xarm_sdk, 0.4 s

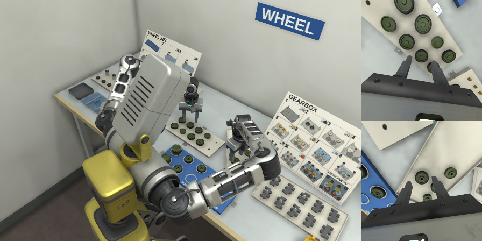R 488 -64 46, 0 0 -100, 100 5 0, 52. L 460 237 63, 0 0 -100, -71 71 0, 49. Base. Camera -215 -588 1045, 44 59 -68, 80 -60 0
right.set_servo_cartesian([488.1, -63.9, 46.2, 179.8, 0.0, 92.6])
right.set_gripper_position(398)
left.set_servo_cartesian([460.2, 237.3, 63.0, -179.9, -0.1, -135.0])
left.set_gripper_position(382)
base.move(0.0, 0.0, 0.0)

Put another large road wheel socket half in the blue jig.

right.set_servo_cartesian([487.6, -64.2, 22.9, 179.8, 0.0, 92.6])
left.set_servo_cartesian([460.3, 237.1, 62.8, -179.9, -0.1, -135.0])
